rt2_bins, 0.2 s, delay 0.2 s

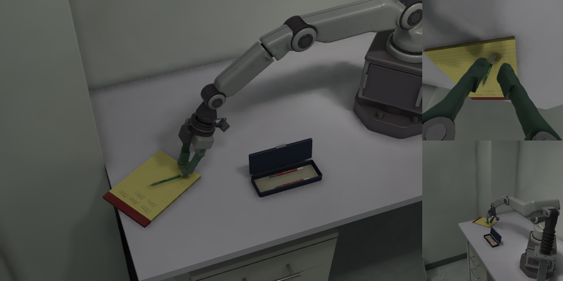R 480 -426 46, 27 -24 -93, 66 75 0, 16. Camera 1346 91 1125, -63 -32 -70, -44 90 -2

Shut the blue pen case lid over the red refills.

0 116 139 132 125 127 128 214
